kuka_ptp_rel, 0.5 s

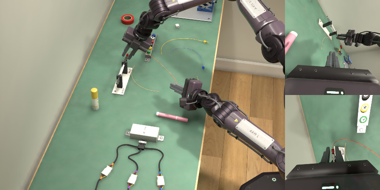R joints 17 113 -40 83 -48 8 38, 394 -730 63, 32 -32 -89, -63 63 -45, 17. L joints 65 -18 -92 71 -9 -10 132, 359 -449 80, 10 -96 -26, -40 -27 88, 0. Torso joints 588. Camera 1205 608 1305, -40 -61 -69, -83 55 0

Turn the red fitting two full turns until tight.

R: PTP_REL {A1 10.43, A2 6.43, A3 -22.08, A4 16.02, A5 28.26, A6 -19.94, A7 3.40}
L: PTP_REL {A1 -0.03, A2 -0.07, A3 0.02, A4 -0.18, A5 -0.03, A6 0.11, A7 -0.01}
L: GRIP(3.0)
